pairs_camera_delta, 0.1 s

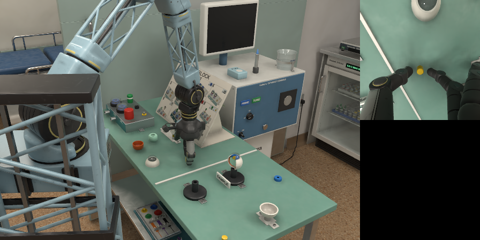R 32 145 1419, -1 87 49, -15 -49 86, 35, tips 0 -30 176, 30 123 159, 0 28 178, -30 122 159. Base. Camera 790, 0 -89 -45

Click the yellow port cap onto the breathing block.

position x=+0 y=+0 z=+0 grip=-1 thumb thumb_x=+0 thumb_y=+2 thumb_z=+0 index index_x=+0 index_y=+3 index_z=-3 middle middle_x=+0 middle_y=-2 middle_z=+0 ring ring_x=+0 ring_y=+3 ring_z=-3
